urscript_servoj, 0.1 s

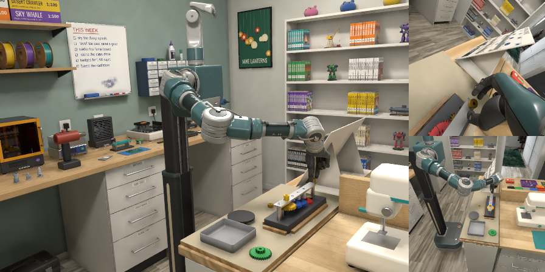R joints 67 25 -79 72 102 -64 -60, 564 16 125, -1 -1 -100, -12 99 -1, 33, tips 15 23 124, 24 71 126, 6 71 126, -10 41 66, -22 40 59. Torso joints 838. Base. Camera 990 -1192 550, -60 78 -20, 80 60 -5
servoj([1.1729, 0.4439, -1.3745, 1.2519, 1.7716, -1.1206, -1.0533])
rq_move(168)
set_thumb([0.015, 0.023, 0.124])
set_index([0.024, 0.071, 0.126])
set_middle([0.006, 0.071, 0.126])
set_ring([-0.010, 0.041, 0.066])
set_little([-0.022, 0.040, 0.059])
set_torso([0.838])
set_base([0.000, 0.000, 0.0000])

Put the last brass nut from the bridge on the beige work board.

servoj([1.1743, 0.5361, -1.4352, 1.4452, 1.5550, -0.8908, -0.5273])
set_index([0.024, 0.070, 0.125])
set_middle([0.006, 0.070, 0.125])
set_little([-0.021, 0.040, 0.059])
set_base([0.000, 0.000, 0.0001])
